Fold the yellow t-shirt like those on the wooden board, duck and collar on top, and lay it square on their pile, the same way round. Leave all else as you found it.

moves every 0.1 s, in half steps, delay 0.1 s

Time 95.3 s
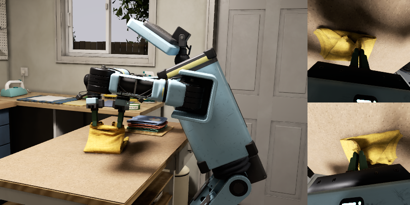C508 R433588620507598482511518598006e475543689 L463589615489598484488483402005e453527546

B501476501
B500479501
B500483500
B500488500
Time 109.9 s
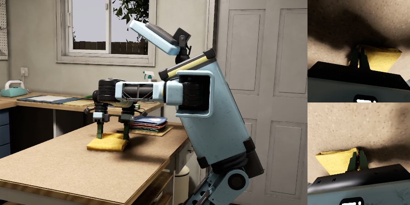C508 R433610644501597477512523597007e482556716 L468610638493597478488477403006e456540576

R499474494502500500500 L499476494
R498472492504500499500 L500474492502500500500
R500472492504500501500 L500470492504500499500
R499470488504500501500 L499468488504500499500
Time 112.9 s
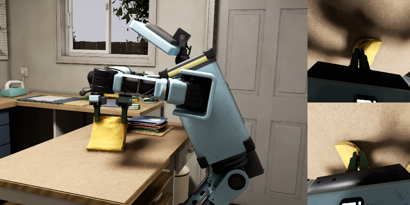C508 R432586633502599489512511599007e475541701 L467586627495599490488489401005e455528556

R498484476502500500500 L498484476502500500500
R497482472502500500500 L497482472502500500500
R496480468504500499500e495478464 L496478468502500500500
R496476468 L496476466504500499500
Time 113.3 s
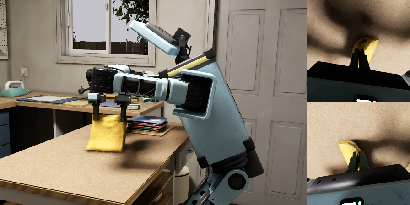C508 R431583628502600490512509599007e474539695 L466583622495600491488491401005e455527550

R496474468 L496476466
R496476468504500501500 L496476468502500500500
R496474468 L496472470502500500500
R497474470504500499500 L497472470502500500500
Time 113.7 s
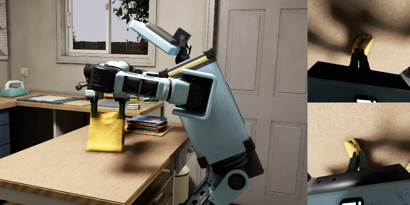C508 R430577621502600493512507599007e473534687 L465578614496600494487493401005e456525541

R498474476 L497474474504500499500e511486468
R498474478502498500500 L499474480e510484473
R498474486502498501500 L500474485502500500500e508486482
R500476492502500501500 L500476492502500501500
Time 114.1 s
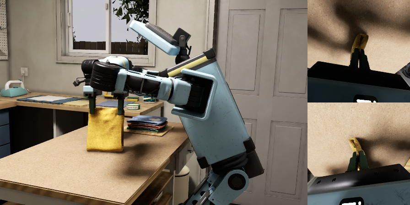C508 R430571615503600495512505599007e473531679 L465572609496600496488495401005e458522534

R503478497502502500500 L503478495502502500500
R504478501504504499500 L505478497502504500500
R505476505504506499500 L505476497502506500500
R510474506502510500500 L509474494502510500500
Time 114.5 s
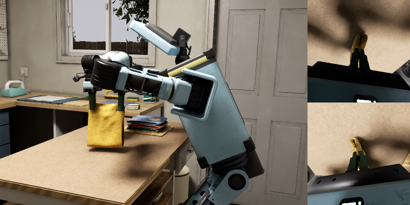C508 R430566614503600497513503599007e473528676 L465567607496600497486497401005e460520532

R513476509502512500500 L511476493502512500500
R513476509502514500500 L511476493502514500500
R515478511502514500500e504480516 L511478493502514500500
R517480510502516500500 L511480493502516500500
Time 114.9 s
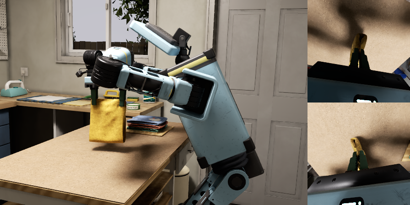C508 R433561615503600498522502598007e474525678 L467561606496600499478498403005e461518530

R515482511502516500500 L511482493502516500500
R513490511502516500500e502488516 L511488493501516498500
R513488511502514500500e504478517 L509490494502516500500
R516490513502516500500e502480518 L509492494502516500500
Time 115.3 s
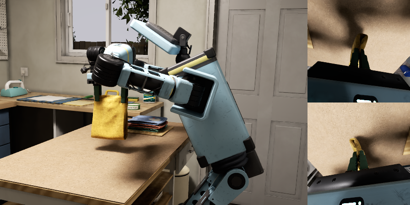C508 R436557618503600498533501594007e474521682 L469557604497600501466500406005e462517528

R516490513502516500500e503488520 L509490496500516500500
R516494514501518498500e501496520 L507494496500518498500
R517494516502520500500e503494522 L505494497502520500500
R517494518502520500500 L507494496502520500500
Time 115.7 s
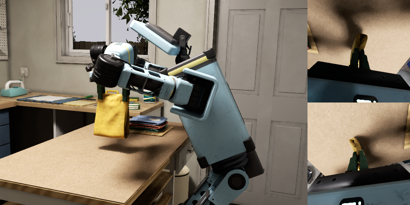C508 R440555621503600499545499589007e475518686 L471556603497600502455500411005e462517527

R519494520502520500500 L507494496500520500500
R521492519502522500500 L508494498500522498500
R521492519500522498500 L506494499500524498500
R521494519500524498500e510484531 L506494499500524500500
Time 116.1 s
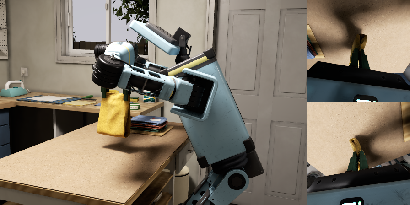C508 R444554625503600500558498581007e476517691 L473554602498600503441502419005e462517526

R522496521502524500500e514472530 L506494499500524500500
R524494523502524500500e514476531 L504494501500524500500
R526494522501524498500e512486530 L504494501501524498500
R524494523501526498500e511488528 L502494501501526498500
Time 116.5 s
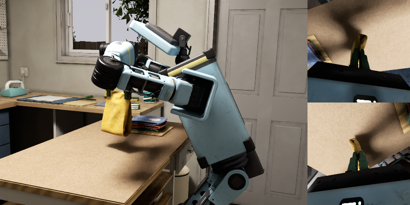C508 R449552629504600499572498569007e478513698 L474553602499600504428502431005e462518527

R526496520502526500500 L502496501500526500500
R526494520500526500500 L503496503500526500500e500496506
R526494520500526498500 L503494503500526500500e504484501
R528496520501524498500 L501494504500524500500e505482497
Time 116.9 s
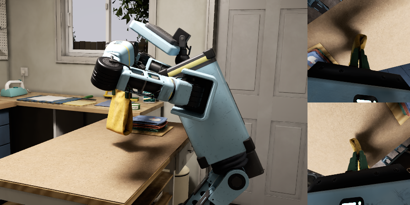C508 R455551634504600499584497554007e481511704 L474552603501600505416503447005e461519527

R528496520502524500500 L501496504500524500500
R526496520502526500500 L501496506500526498500
R525496518500524498500 L500496508500524498500
R525496516500524498500 L500496508500524500500
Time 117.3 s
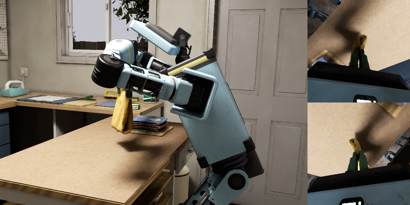C508 R461550638504600498593496537007e484509710 L474551604502600505407504463005e462517528

R527496516500524500500 L500498506500524500500
R526496514502522500500 L500498506500522498500e500494506
R524498514502522500500 L500496508500522498500e503482505
R522498515500520498500 L500496508500522500500e505478505
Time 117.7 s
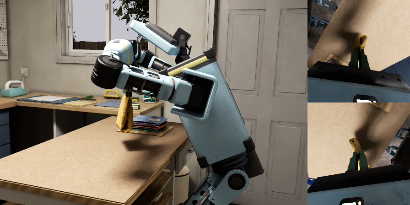C508 R467550641504600497598496520007e486508715 L474550606504600504402505480005e461517530

R522496513500520498500 L498498509500520500500
R521498511502520500500 L498498509500518500500
R519498510502518500500 L498498507500518500500
R519498510500516498500 L500498506500516500500
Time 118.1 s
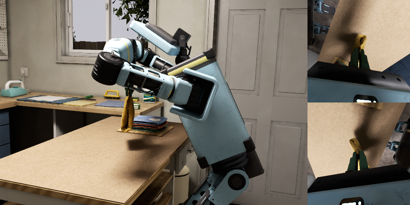C508 R472549644504600497600496505007e489506719 L474550608505600504400505495005e461515532

R517498508500514500500 L500498508500516500500
R515498509500514500500e513488511 L500498508500514500500
R514498507500512500500 L500498506500512500500
R512498505500510500500 L499498504500510500500
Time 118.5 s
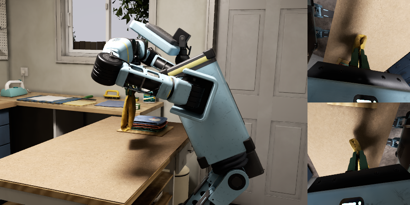C508 R476549646504600496600495494007e492505722 L474549609505600503400505507005e460516534

R509500504501508498500 L499500504498508500500
R507500504501508498500 L499500504498508500500
R505500503500506500500 L499500502500506500500
hold
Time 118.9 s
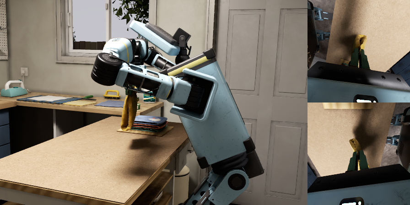C508 R478549647505600496599495487007e493504723 L474549611505600502401505513005e459516536

R500498502 L500500500500502500500
hold
hold
hold
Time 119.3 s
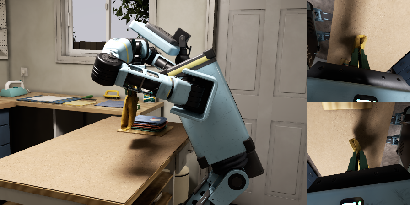C508 R478548647504600496599495486007e493504723 L474549611505600503401505515005e459516536

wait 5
B499497499
B497493497
B496489496
R503500503 B494484495
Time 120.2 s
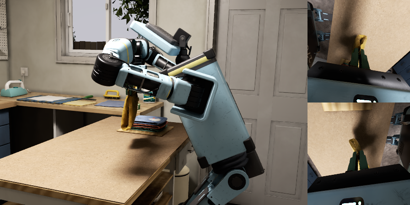C508 R479548649505600496599495486007e494504725 L474549613505600503401505515005e460516538

B493480493
B492477492
B490474491
B489471490
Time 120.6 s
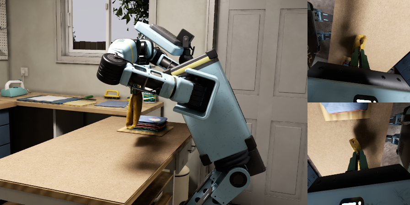C508 R485548659504600496599495484007e501504734 L479549623505600503402505518005e462516548

L502498499 B488469488
B488467488
B487465487
B486464487
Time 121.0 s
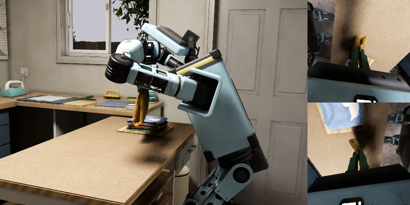C508 R494548675504600495598495480007e512504749 L487549639505600502402505521005e467516564

B486463487
B486462487
B486463487
B487464487
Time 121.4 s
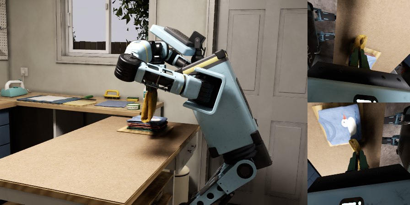C508 R505548693504600495597495476007e526504766 L497549658506600502403505525005e474516583

B488466487
B488468488
B488470489
B490473490
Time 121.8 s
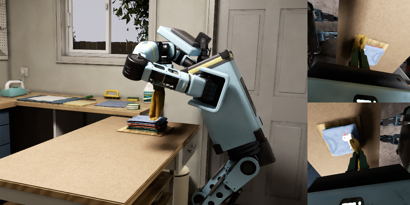C508 R516548710504600495596495472007e540504781 L506549674506600502404505529005e481516601

B491476492
B492479493
B494483494
B496487495
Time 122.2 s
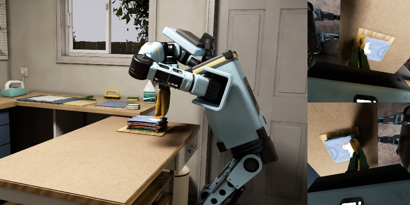C508 R524548720504600495595495470007e550504792 L513549685506600502405505531005e486516613

B497491497
B498495498
hold
hold
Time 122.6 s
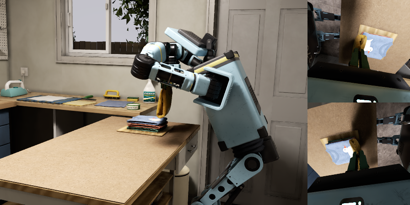C508 R526548724504600495595495469007e554504796 L516549689506600502405505532005e488516618

hold
L500500500
hold
hold
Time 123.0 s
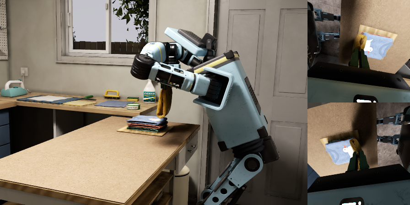C508 R526548724504600495595495469007e554504796 L515549689506600502405505532005e488516618

hold
hold
R500500500 L500500500
hold
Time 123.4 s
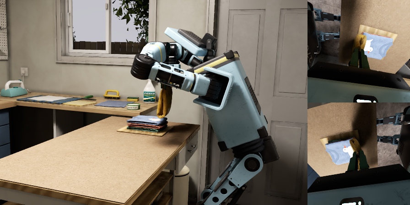C508 R526548724504600495595495469007e554504796 L516549689506600502405505532005e488516618

hold
hold
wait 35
R500502500502502499500 L499502498499500498500e502492490
R499504498 L498506496e506484489
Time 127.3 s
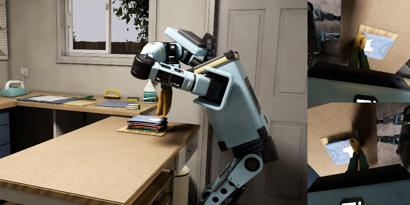C508 R526548724504600495595495469007e554504796 L516549689506600502405505532005e488516618

R497506497 L498506495e504488485
R496508495499500498500 L498508495e502496490
R496510495 L498508495499500498500
R496510495499500498500 L496510495
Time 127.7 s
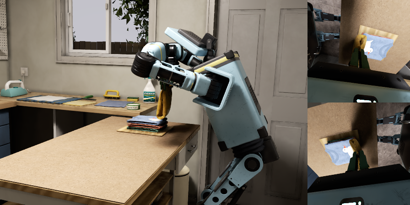C508 R526550723505600495595494469007e553504795 L515551688507600502405506532005e489514616

R496510495 L495510494499500498500
R494512496499500498500 L495512494499500498500
R494512496 L496512495499500498500
R495510498499500498500 L495510498499500498500
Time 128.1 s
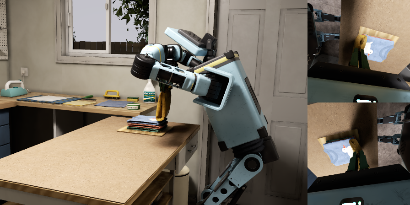C508 R524553722506600495595493469007e552506795 L514553687508600501405508531005e489516614

R496510500498500496500 L493510499499500498500
R492510501 L491510500498500496500
R488510503500500496500 L488510503498500495500
R485510505499500494500 L485508505498500495500
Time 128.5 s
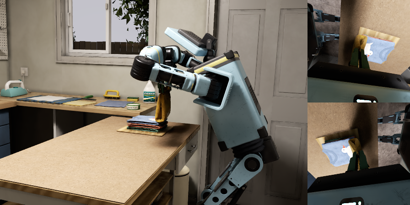C508 R523555722508600494595491470007e551508795 L512555687511599500405510530005e488518613

R481510506499500492500 L480510505498500495500
R477508508497500493500 L476510506497500493500
R474508510497502493500 L475510507498502490500
R474510510498502490500 L473510508498502490500
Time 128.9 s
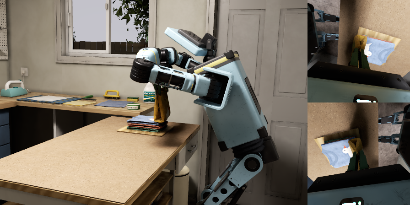C508 R518557723513599492594485470007e549511794 L508558688516599498406516530005e487520615

R473512508498500490500 L473510508496500491500
R473512508498500490500 L474510510497500493500
R475512509499500492500e493506494 L475512509499500492500
R477514508499500492500 L475514507498500490500
